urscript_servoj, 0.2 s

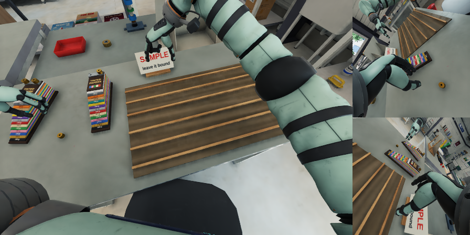R joints 98 11 -39 53 -124 103 107, 544 133 153, 0 0 -100, -16 99 0, 50, tips 13 -3 104, 12 82 105, 5 36 62. L joints 109 140 -102 117 -70 81 91, 306 461 121, 0 1 -100, -57 82 0, 25, tips 13 -21 105, 20 -58 106, 5 -58 105. Torso joints 177. Base. Head 9 49. Camera 175 14 425, 48 10 -87, 15 -99 -3
servoj([1.7041, 0.1895, -0.6818, 0.9337, -2.1706, 1.7910, 1.8645]) # right
rq_move(98) # right
set_thumb([0.013, -0.003, 0.104]) # right
set_index([0.012, 0.082, 0.105]) # right
set_middle([0.005, 0.036, 0.062]) # right
servoj([1.8945, 2.4490, -1.7878, 2.0497, -1.2166, 1.4078, 1.5964]) # left
rq_move(177) # left
set_thumb([0.013, -0.021, 0.105]) # left
set_index([0.020, -0.058, 0.106]) # left
set_middle([0.005, -0.058, 0.105]) # left
set_torso([0.177])
set_base([0.000, 0.000, 0.0000])
set_head([0.1510, 0.8494])

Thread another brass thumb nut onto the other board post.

servoj([1.7061, 0.1872, -0.6824, 0.9269, -2.1704, 1.7899, 1.8615]) # right
set_thumb([0.012, -0.003, 0.104]) # right
set_index([0.012, 0.081, 0.105]) # right
set_middle([0.005, 0.037, 0.062]) # right
servoj([1.8613, 2.5239, -1.8813, 2.0820, -1.2075, 1.3240, 1.5501]) # left
rq_move(175) # left
set_thumb([0.013, -0.020, 0.104]) # left
set_base([0.000, 0.000, 0.0001])
